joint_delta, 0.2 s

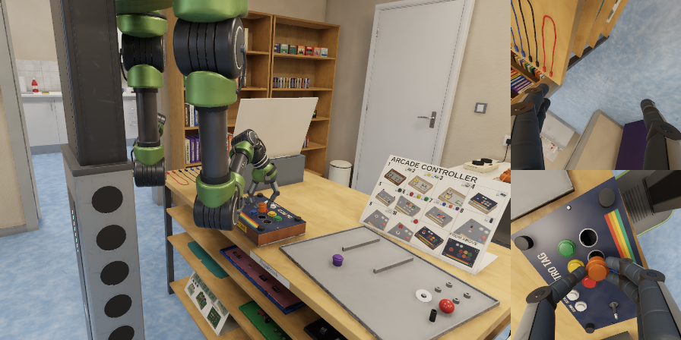R joints -45 2 111 -37 -95 -121, 415 25 911, 0 0 -100, -92 40 0, 25, tips 0 -21 145, 12 21 146, -12 21 147. L joints 69 -9 126 -30 -114 -46, 166 595 941, 16 53 -83, -85 -36 -39, 126, tips 0 75 145, 12 -74 147, -12 -74 147. Torso joints 665. Base. Camera -236 -837 1366, 55 78 -29, 82 -57 4

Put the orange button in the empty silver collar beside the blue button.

R504491507506512507486t500510496i500492498m500491497 B500500500
